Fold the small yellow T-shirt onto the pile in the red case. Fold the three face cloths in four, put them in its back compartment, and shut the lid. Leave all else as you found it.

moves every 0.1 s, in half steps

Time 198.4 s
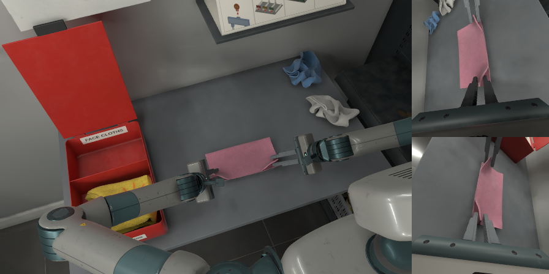C557 R548779403438574526476450583016e671704388 L496779390532577555524550417016e411692309

hold
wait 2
R509498492 L499498489
R518498485500500500504 L495496477500500500504e494508479
R528496478 L490494465
R535492478500500500507e533502475 L488492460500500500505
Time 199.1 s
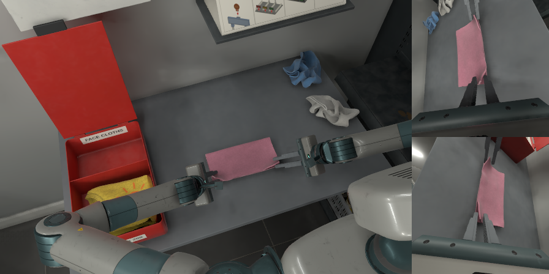C557 R551779401438574526476450583016e673704386 L495778387532577555524550417023e410692306

R535488482496500494500e526492485 L482488465495498503500
R535488490491502489510e512478502 L478488472489496503503
R532482498488502484500 L473484479482492505500
R531480502486504479503 L472480483477492505503
R530472504486504479500 L474472483475492505500
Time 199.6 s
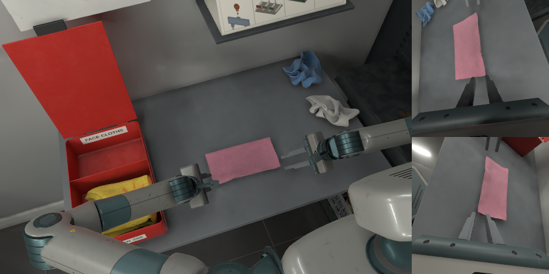C557 R557776399444580522473457586029e677699386 L490776382528582549526543414029e408687304

R529468501484504478500 L478468482475492505500
R525470502487502481500 L482470486480492504500
R518474502490502486500 L489476490484494503500
R513484500494500492500 L493486496
L497492497
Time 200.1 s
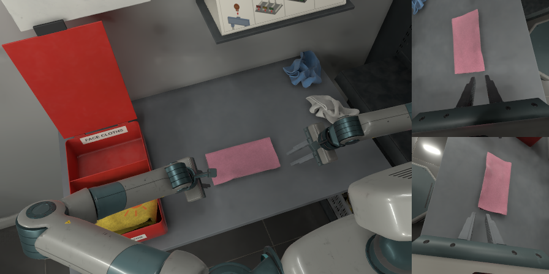C557 R562771400455588516470469590029e675691391 L486771379524589539530531410029e407678307

hold
R501498498
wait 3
R500500500
hold
R500500500
hold
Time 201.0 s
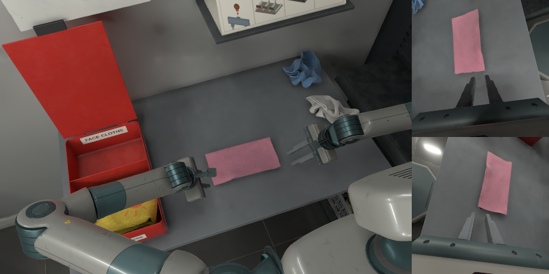C557 R562771400455588515470469590029e675691391 L486770379523589538530531410029e407678307

hold
R510490503499502497500 L502490501499506504500
R518482508498502493503 L503482503496514507503
R532470517495502488500 L505472510494524513500e512452546
R539466521494502486500 L508466513491530516500
R546464527493502483500 L514464515489534520500
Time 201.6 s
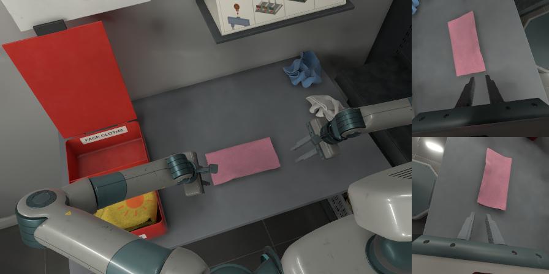C557 R566767403460591514470473591032e676686392 L487767381522592533517530406032e408672313

R546464527493504483500e505452510 L518464516489534520500
R546464527493504483500e503454509 L522468518489536520500
R544466527495504484504e504458508 L524472518489536520504
R543468529493502483500 L527478519489536520500
R545472531493502483500 L531482521489534520500
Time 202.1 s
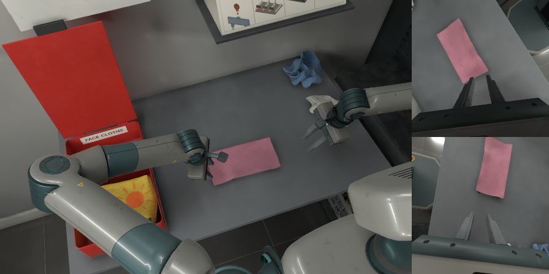C557 R576760409472595510469481593036e677677393 L491761385516597521488523403036e416661328

R542474532493502483500 L536488520490534518500
R542478532494502486500 L538494519491536516500
R540480532496502486500 L546496521491538514500
R540482534496502486503 L553500525494540513503
R534482536495502488500 L562502530494540511500e573490572
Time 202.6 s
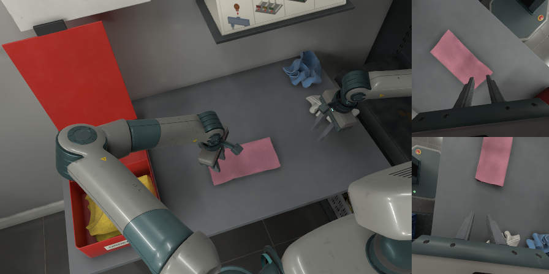C557 R585755417482598506469488594039e678671394 L500759390508599511460513409039e428657343

R533484540495500488500 L567504534494538511500
R533484542495500488500 L572504538493538510500
R533484542498500487500 L578504540493538510500
R531486541496502486500 L579506540493540508500
R529488541495502488500 L579508540495540509503
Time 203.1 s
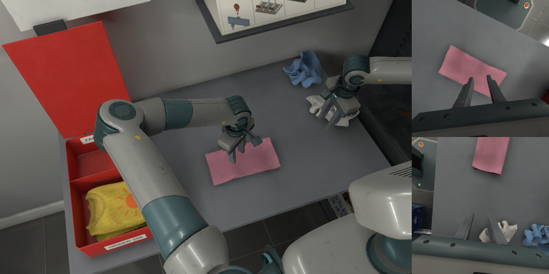C557 R592753425490599503468494595039e676668395 L514761398503600504437505422039e447657358

R529488541495502488500e479484514 L577508542495540509500
R529488541497500489500 L577510542495538509500
R529488541499500489500 L575510541494538511500
R529490541 L574516537494538511500
R528490543499500496500 L577522535494538511500
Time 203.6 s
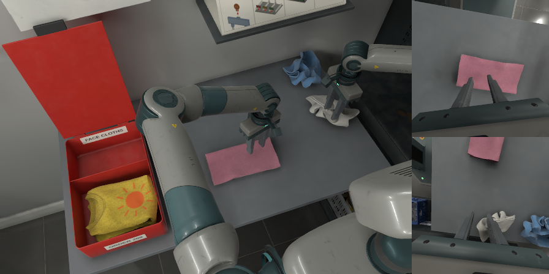C557 R599751435499600500469499595039e674665397 L532763408496600498416495446042e469660369

R528490543 L579530534495538509500
R524490542 L572540530495538509500
R522492536 L560548523495536509500
R516494528 L537558516496528507500
R510496520 L518564508499516504500
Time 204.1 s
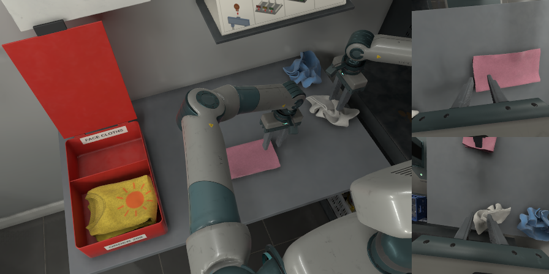C557 R604749444499600500469500595039e673665397 L547773414488599495405487471042e491669374

R506498513 L504562501
R502498507 L501550498
L499532497
hold
hold
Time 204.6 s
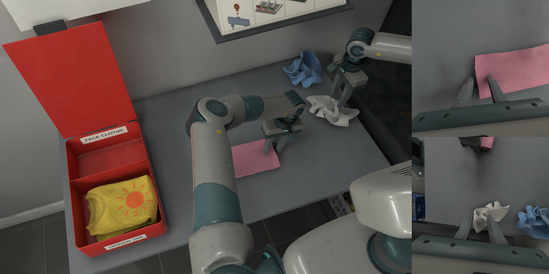C557 R605749446500600500469500595039e673665397 L547783415487599496404487474042e494677373

L499498497
L499498497500502500500
hold
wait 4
R497496495
hold
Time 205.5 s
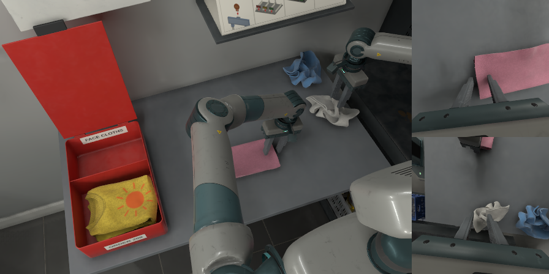C557 R605749446500600500469500595039e673665397 L547783415487599496404487475042e494677373

hold
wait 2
L499500497
L499504497
L499506497
L497506497
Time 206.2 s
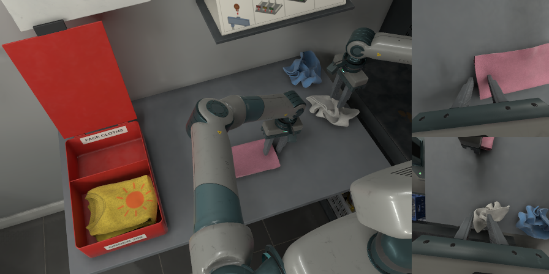C557 R605749446500600500469500595039e673665397 L547783415487599496404487474042e494677373

L497506497
hold
hold
L497506497500500500493
L493504496
L489504494500500500488
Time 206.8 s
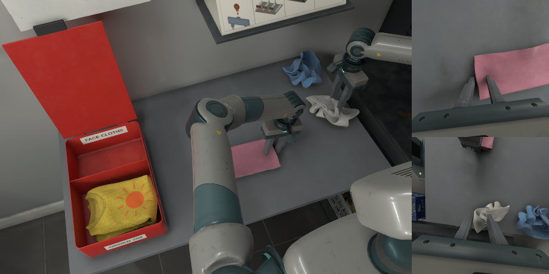C557 R605749446500600500469500595039e673665397 L547783415488599496404487474035e494677373

L489502494
L489502494500500500490
L487502494500500500490
L490504493500500500493
L488504492
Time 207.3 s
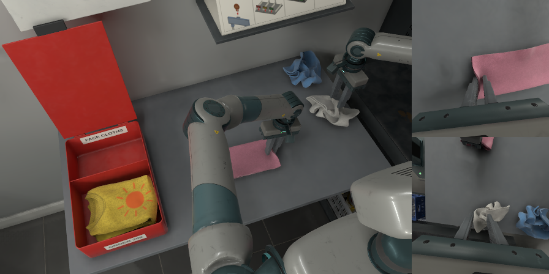C557 R605749446500600500469500595039e673665397 L546783414488599496404487475014e492677373

L485506493
hold
hold
hold
hold
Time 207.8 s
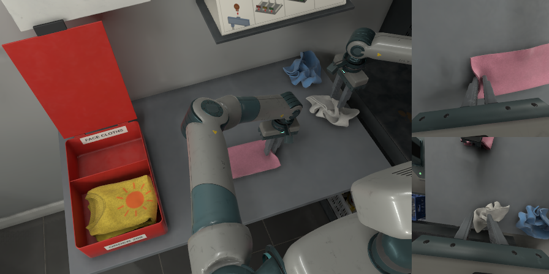C557 R605749446500600500469500595039e673665397 L545783414488599496404488474014e491676373

L493504496499500502493
L491504495499500502493
L491506495499500502495
hold
L492510498
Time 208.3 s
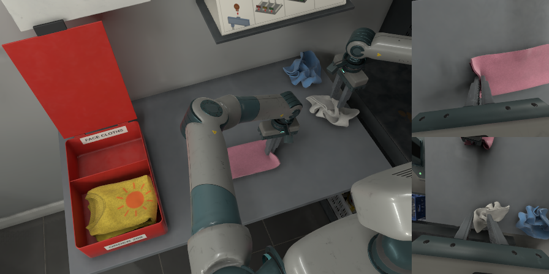C557 R605749446500600500469500595039e673665397 L545782414488599496404487474006e491676373

hold
hold
L496512499500500500490
hold
hold
L496494499503500497500
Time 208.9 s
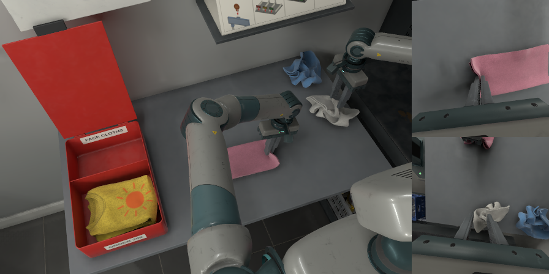C557 R605749446500600500469500595039e673665397 L544782413487599495404486474005e491676373

L494486498504500493500
L489472496506500487500
L482456492507500485500
L472444489506500487500
L467442485504500489500
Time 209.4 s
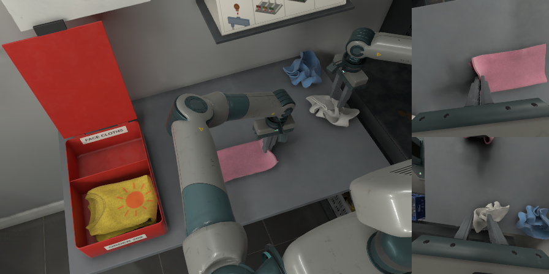C557 R605749446500600500469500595039e673665397 L541776413494600500404494474004e481671372

L461448485501500490500
L456454486501500490500
L454460485502500488500
L452462485502500486500
L449466482502500486500
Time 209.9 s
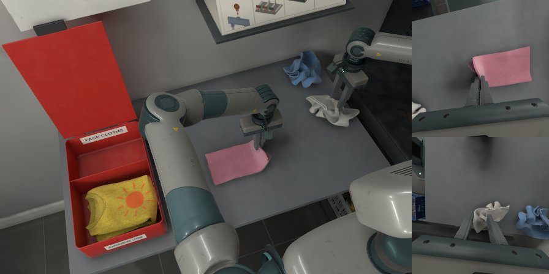C557 R605749446500600500469500595039e673665397 L534767411501600501403501474004e465664367

L445470480502500486500
L443476482505500485500
L443484482504500482500
L443494482505500478500
L445502480505500477500
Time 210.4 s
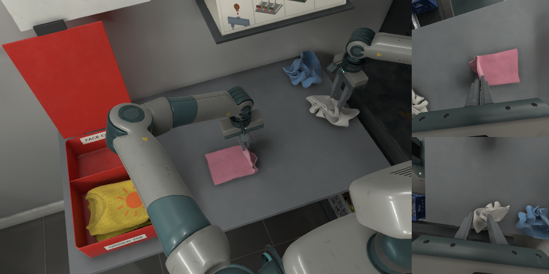C557 R605749446500600500469500595039e673665397 L521762407514599504404514474004e447663358

L445510482507500473500e414528434
L447514483509500471500
L449518483507500471500
L451522484509500471500
L454528485507500471500
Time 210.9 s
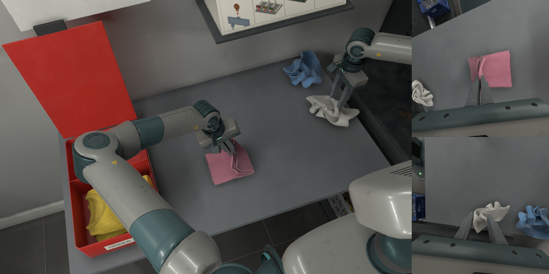C557 R605749446500600500469500595039e673665397 L510765404533594509409534476004e429670343

L456532486508500469500
L460538487508500469500
L462542488510500470500
L466544489509500473500
L468544490507500477500
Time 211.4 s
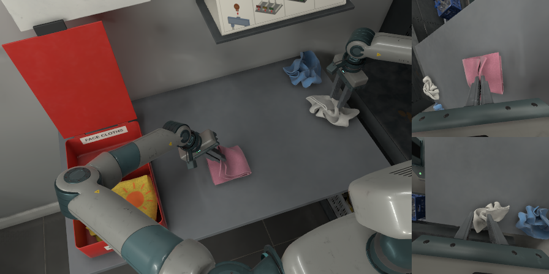C557 R605749446500600500469500595039e673665397 L501774401552584514419554478004e420683328

L476540490506500483500
L483532493504500487500
L493518496
hold
hold
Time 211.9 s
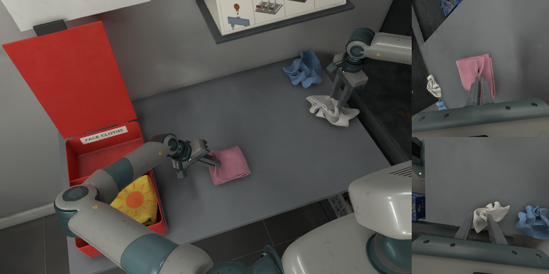C557 R605749446500600500469500595039e673665397 L497780400560578516424562480005e418691322

hold
L496498494
L490496493
L486494491
L486494491
L490494493
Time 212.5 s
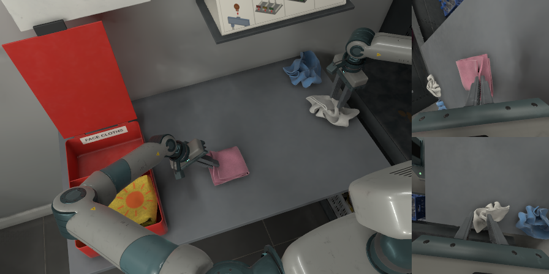C557 R605749446500600500469500595039e673665397 L496779400560578517424562480005e417691320

hold
hold
L501498498
hold
L501498498500500500510
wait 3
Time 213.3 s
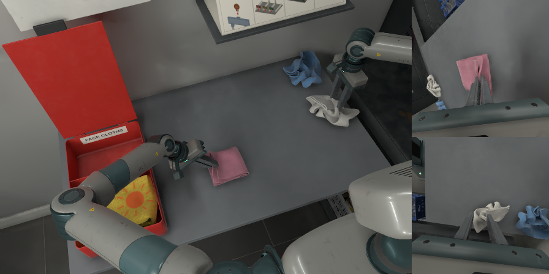C557 R605749446500600500469500595039e673665397 L495779399560579516424562480005e417690320

hold
hold
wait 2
L485498493
L472496489500500500505
L463492486499500504500e487486487
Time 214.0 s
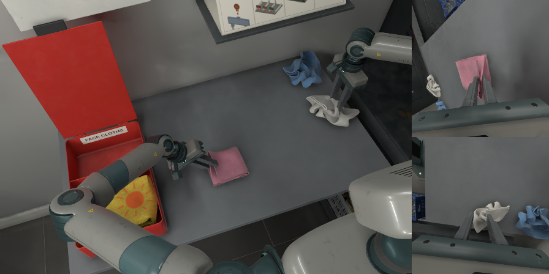C557 R605749446500600500469500595039e673665397 L494779399560579516424562480015e416690319

L466488487499500508505e489474496
L476480490497500516500e494460513
L485474493496500526504
L489470494492498531500
L493466496493498534505
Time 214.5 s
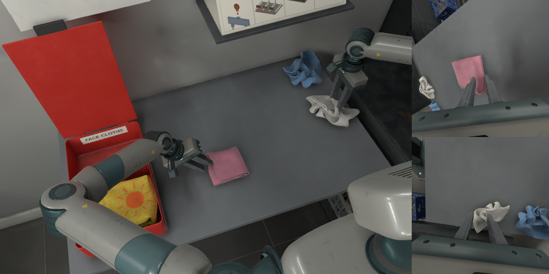C557 R605749446500600500469500595039e673665397 L488776397551585515418553479027e414681320

L493466496491498533500
L497466495491500533505
L505468497490500532500
L516470501490500532505
L529472507490498532500
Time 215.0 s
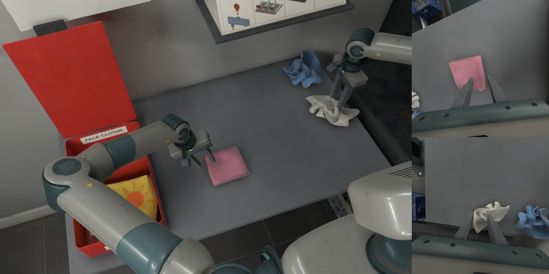C557 R605749446500600500469500595039e673665397 L488768396527596509408529475042e419670331

L541472511490498532505
L552472515490498532500
L558474515490498530500
L555478513492498525500
L542482512494500519500e569478560
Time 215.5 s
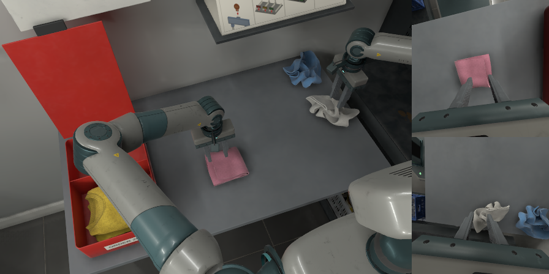C557 R605749446500600500469500595039e673665397 L498763400505600502404505472047e434662348

L523490505496500511500e545484538
L510494501498500506503e524492518
hold
hold
hold
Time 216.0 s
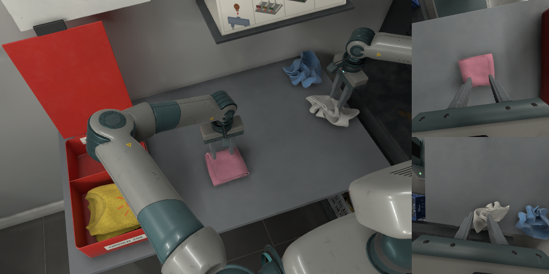C557 R605749446500600500469500595039e673665397 L502762401500600500404500472050e440660353

hold
hold
L512502502499500504500
L526508504498500508500
L544516508496500511500
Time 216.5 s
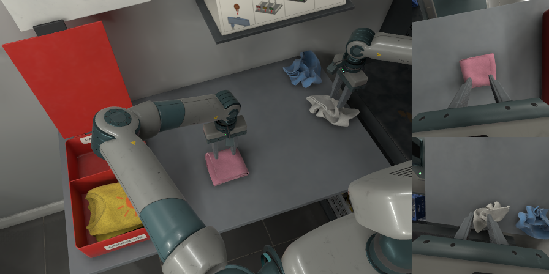C557 R605749446500600500469500595039e673665397 L504763401497600499404497472050e442660355

L553524511495498515503
L551530512494498517500
L545536510496498518500
L532540506497498516500
L522546503498498512500
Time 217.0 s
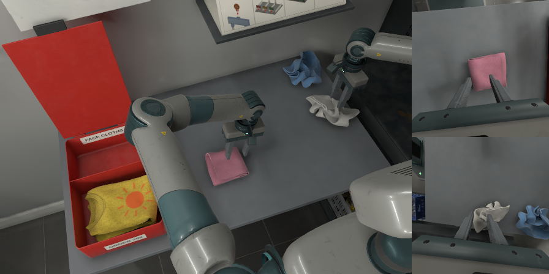C557 R605749446500600500469500595039e673665397 L514770404485599495406484471053e459665365

L515552500
L513558500
L508552501
L505542497
L501524498
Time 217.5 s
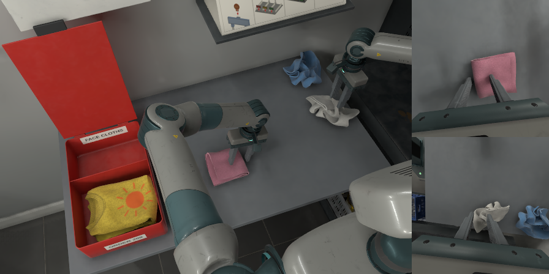C557 R605749446500600500469500595039e673665397 L516781404483598494406482470053e465673367

hold
hold
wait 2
L499502497
L499504497
hold
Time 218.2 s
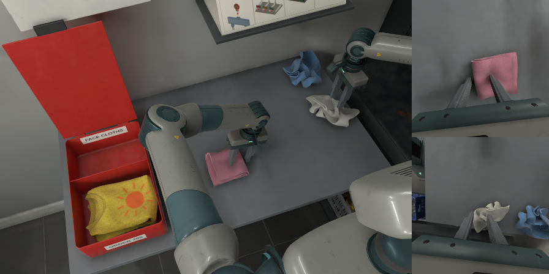C557 R605749446500600500469500595039e673665397 L516782404483598495406482470054e466674367

hold
L499502497
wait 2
L497502497500500500492
L493502496
L489502494501500498486
L489502494
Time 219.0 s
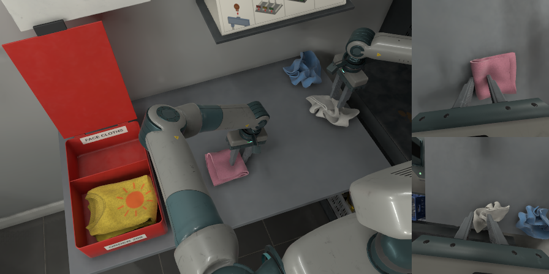C557 R605749446500600500469500595039e673665397 L515782404482598495406481470038e465674367

L489504494501500498490
L487504494501500498490
L487504494500500500490
L485504493498500499490
L483506493
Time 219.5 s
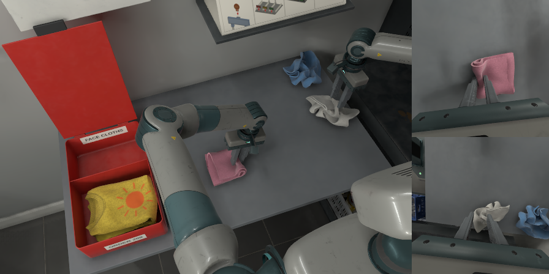C557 R605749446500600500469500595039e673665397 L514782404483598495406483471020e464673366

L499498497500500500500
hold
hold
hold
L501502498500500500503
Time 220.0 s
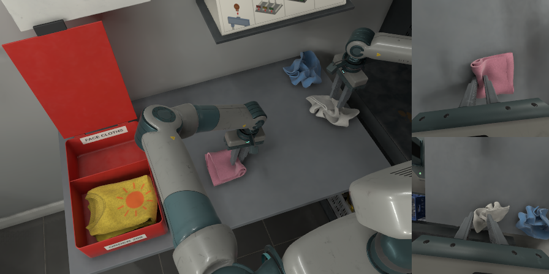C557 R605749446500600500469500595039e673665397 L514782404483598495406482471020e463673366

L499502497500500500490
L499502497500500500490
L497500497501500498490
L499500497501500498493
L499500497501500498493
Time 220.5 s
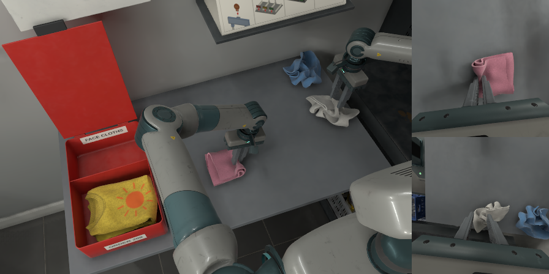C557 R605749446500600500469500595039e673665397 L514781404483598495406483471010e463673366

L499502497500500500495
L499502497500500500495
L499502497500500500495
hold
hold
L497482497
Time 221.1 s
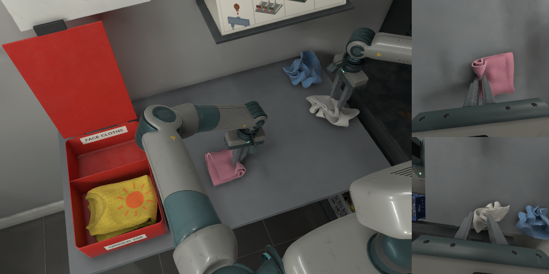C557 R605749446500600500469500595039e673665397 L514781404483598495406482471009e464673366

L495460496
L489432494
L483412493500498500500
L475398492
L470396490497498501500
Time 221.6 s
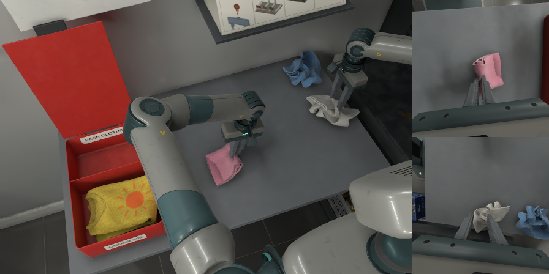C557 R605749446500600500469500595039e673665397 L511766403483598495406483470009e459664364

L463398490497498503500
L457402490496498505500
L450406492498498506500
L446412493498498506500e469440478
L437416492498498506500e465440472
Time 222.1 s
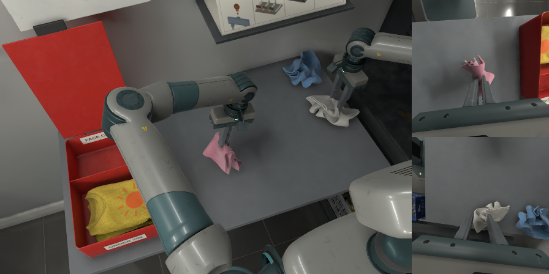C557 R605749446500600500469500595039e673665397 L501746402480598494407479470009e451650360

L430418494498498506500
L421422498498498506500
L416424500498500506500
L410430500498500506500
L405436501498500506500
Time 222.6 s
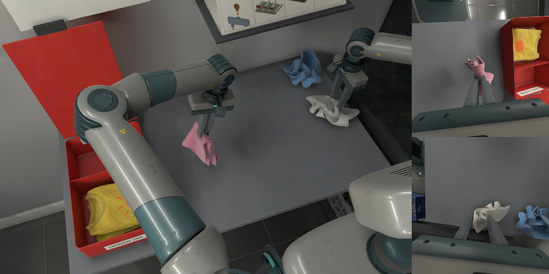C557 R605749446500600500469500595039e673665397 L484730402477597493408476470009e441639352

L403448500498500506500
L403460502498500506500
L401474502498500508500e470488469
L401484502498500508500e473492472
L398488503497500510500
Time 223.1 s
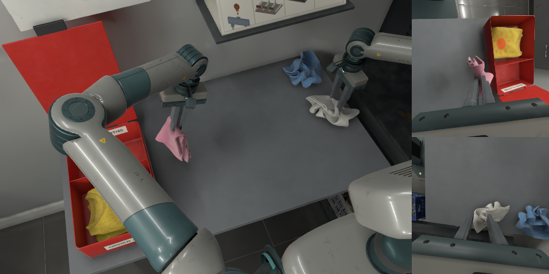C557 R605749446500600500469500595039e673665397 L463723403473596491409472470009e433635343

L396490504497500510500
L391492505497500510500
L389492504499500510500
L388494502499500510500
L390494502499500510500
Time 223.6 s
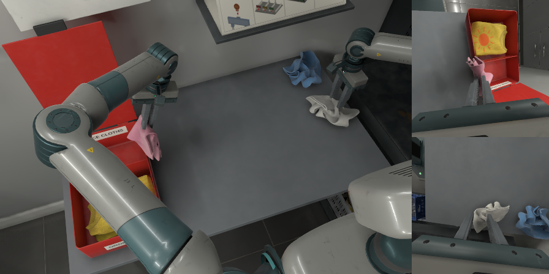C557 R605749446500600500469500595039e673665397 L440722404467594489411466471009e427636337

L391494500497500510500
L393496499497500510500e489504488
L392496495496500511500
L394498491498500514500
L390508488497500516500
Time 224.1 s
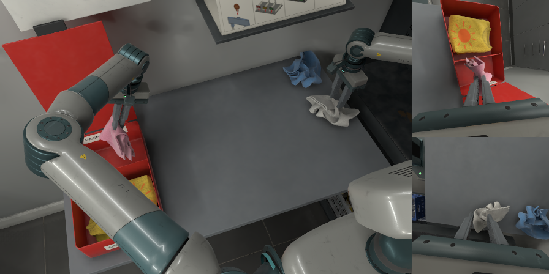C557 R605749446500600500469500595039e673665397 L419721404462592487413460472009e423637333

L387520485496500518500
L390536481494500519500
L401546481494500519500
L423556484496500518500
L445564487497500516500
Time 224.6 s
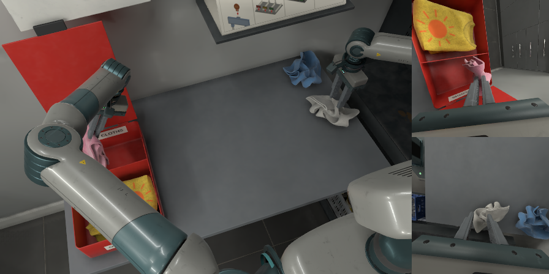C557 R605749446500600500469500595039e673665397 L396731401451585483419448473008e420643332

L466578489498500514500
L478588491496500511500
L487582494e510566522
L493566496498502506500e508558515
L497540497501502504500
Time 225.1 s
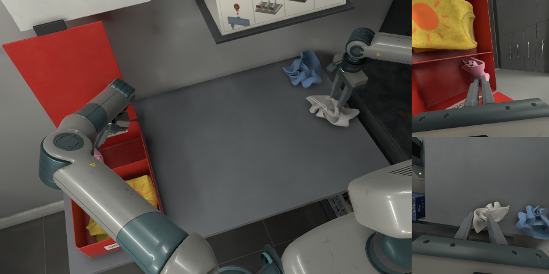C557 R605749446500600500469500595039e673665397 L392747400445582481422442475008e421654335

hold
hold
hold
hold
hold
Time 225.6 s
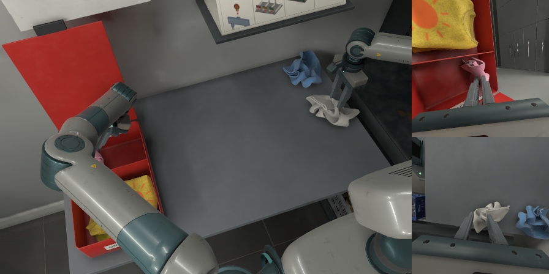C557 R605749446500600500469500595039e673665397 L392749400445581482423442475008e421656335

hold
hold
hold
hold
hold
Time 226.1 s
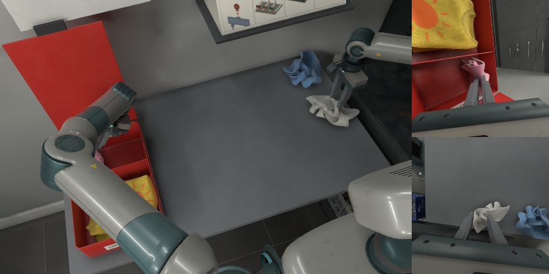C557 R605749446500600500469500595039e673665397 L392749400445581482423442475008e421656335

hold
hold
hold
hold
hold
L485498493499500502500
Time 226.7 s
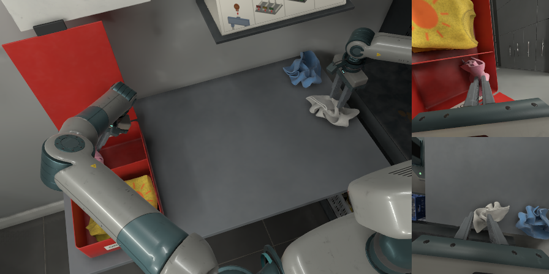C557 R605749446500600500469500595039e673665397 L391749400445581482423442475008e421656335

L470498488499500504500
L454500485498498506500
L452502485498500506500
L464506488498500506500
L481510494498500506500
